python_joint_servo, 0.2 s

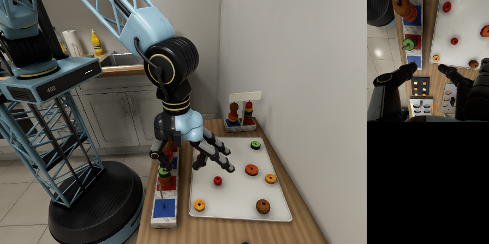R joints 23 45 12 92 -12 45 -26, 765 -181 162, -1 0 -100, 94 35 -1, 51, tips 0 -38 176, 30 123 158, 0 36 178, -30 123 158. Torso joints 579. Camera 922 -511 546, -33 76 -56, 93 35 -7
arm.servo_j([0.400, 0.792, 0.214, 1.601, -0.215, 0.782, -0.446])
arm.gripper.move(0.051)
arm.move_thumb(0.000, -0.038, 0.176)
arm.move_index(0.030, 0.123, 0.158)
arm.move_middle(0.000, 0.036, 0.178)
arm.move_ring(-0.030, 0.123, 0.158)
torso.move(0.579)

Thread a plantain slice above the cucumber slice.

arm.servo_j([0.383, 0.896, 0.201, 1.497, -0.224, 0.776, -0.447])
arm.gripper.move(0.052)
arm.move_thumb(0.000, -0.039, 0.176)
arm.move_index(0.030, 0.124, 0.157)
arm.move_middle(0.000, 0.037, 0.178)
arm.move_ring(-0.030, 0.124, 0.157)
